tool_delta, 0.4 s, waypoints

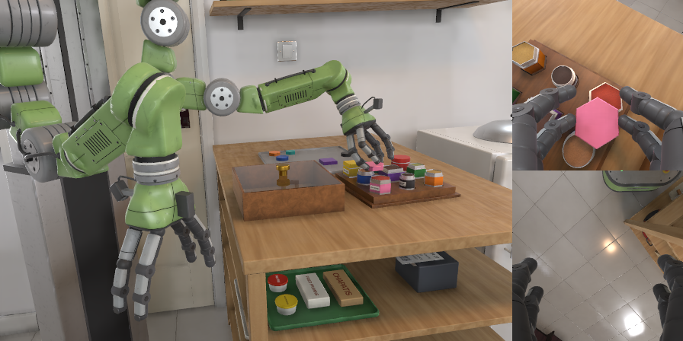R -138 299 519, 0 100 0, 49 0 87, 126, tips 18 -74 147, 18 74 147, -18 74 147, -18 -74 147. L 303 272 1030, 38 82 -43, -75 0 -66, 46, tips 18 31 147, 18 -31 147, -18 -32 147, -18 32 147. Base. Camera 1226, -1 27 96, 100 4 0

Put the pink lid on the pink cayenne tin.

R500500500499500501500 L522514522501500498499t500500500i500500500m500505499r500496499 B500500500
